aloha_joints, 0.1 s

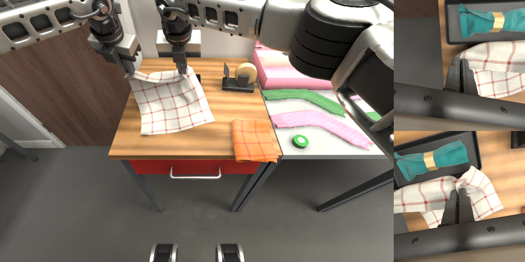R joints 93 -6 -96 47 -98 77 55, 599 45 942, 31 0 -95, 0 -100 0, 3. L joints 89 36 -87 77 -104 78 27, 598 210 942, 32 0 -95, -24 -97 -8, 3. Torso joints 384. Base. Head 0 52. Camera 115 0 1250, 62 0 -79, 0 -100 0
[1.545, 0.635, -1.522, 1.349, -1.812, 1.359, 0.474, 0.02, 1.626, -0.106, -1.680, 0.818, -1.709, 1.337, 0.954, 0.02, 0.384, 0.000, 0.000, 0.000, 0.000, 0.908]

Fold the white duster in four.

[1.535, 0.620, -1.529, 1.357, -1.816, 1.380, 0.546, 0.04, 1.609, -0.078, -1.678, 0.841, -1.702, 1.324, 0.900, 0.00, 0.384, 0.000, 0.000, 0.000, 0.000, 0.908]
